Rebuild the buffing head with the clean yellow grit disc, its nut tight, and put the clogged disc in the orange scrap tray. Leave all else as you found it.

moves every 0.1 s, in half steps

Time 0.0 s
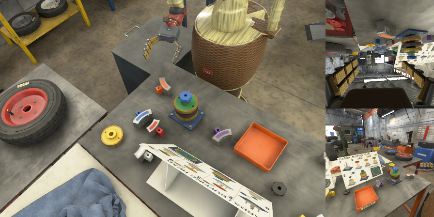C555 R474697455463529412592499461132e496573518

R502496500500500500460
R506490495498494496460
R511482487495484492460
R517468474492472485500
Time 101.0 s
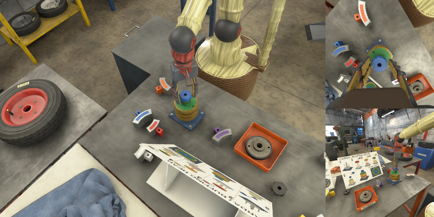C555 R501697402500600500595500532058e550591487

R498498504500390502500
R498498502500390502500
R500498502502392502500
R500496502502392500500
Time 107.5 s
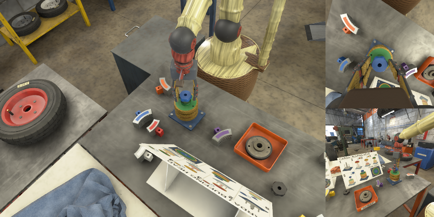C555 R501697402500600500599500489057e550591487

R500496502500414500500
R500498502500398500500
R500498502500392502500
R498498504500392502500
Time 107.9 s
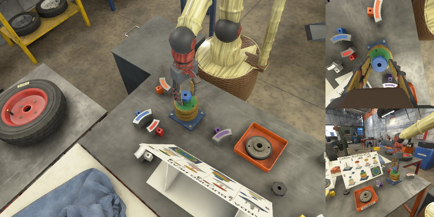C555 R501697401500600500580501560057e550591487

R498496504500392500500
R500496504502392500500
R500496502502390502500
R500498502500390502500
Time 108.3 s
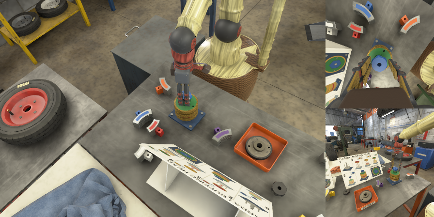C555 R501697402500600500522500598057e550591487

R498498502500392500500
R498496504500392500500
R500496502500392502500
R500496502500392502500
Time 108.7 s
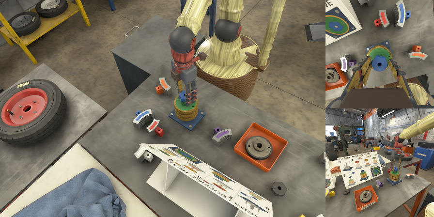C555 R501697402500600500436500577057e550591488

R500498502502390502500
R498498502502390502500
R500498502500392500500
R500496504500392500500
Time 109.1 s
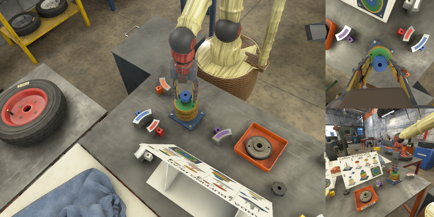C555 R501697402500600500400500507057e550591487

R500496504500392502500
R500496502500392502500
R500498502500392502500
R498498502500390500500
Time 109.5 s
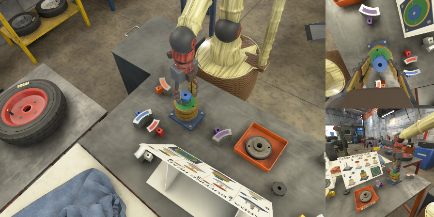C555 R501697402500600500426500433057e550591487

R498496504502390500500
R498496504500392502500
R500498502500392502500
R502496502500398502477
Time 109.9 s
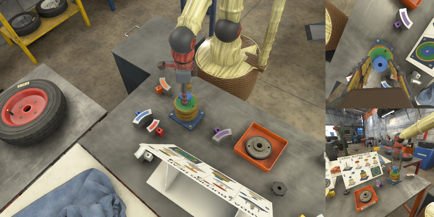C555 R501697402500600500498500400057e550591487

R500496502500426500500
R498496504500458500500
R498498504500482500500
R500498502500494500500
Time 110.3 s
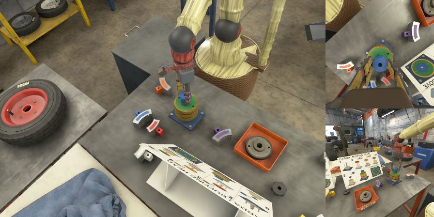C555 R501697401500600500526500404045e550591487

hold
hold
hold
hold
